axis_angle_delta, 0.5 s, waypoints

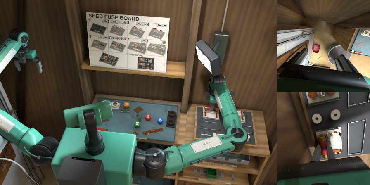R 622 -531 54, 0 1 -100, -100 2 0, 19. L 500 477 342, 0 0 -100, 0 -100 0, 110. Base. Camera -673 -312 1387, 71 12 -69, 15 -99 -2

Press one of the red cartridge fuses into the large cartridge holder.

right position: 0.0 0.0 0.0; rotation: 0.60 0.40 0.69 0.1; gripper: 3.4
left position: 0.0 0.0 0.0; rotation: -0.06 -1.00 -0.01 0.1
base: 0.0 0.0 0.0
